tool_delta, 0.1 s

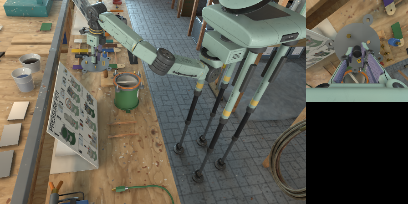R -234 656 1016, -11 99 3, 33 1 94, 21. Base. Camera 879, 7 67 73, 100 -10 0

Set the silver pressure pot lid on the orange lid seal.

R440495481499499500480 B500500500
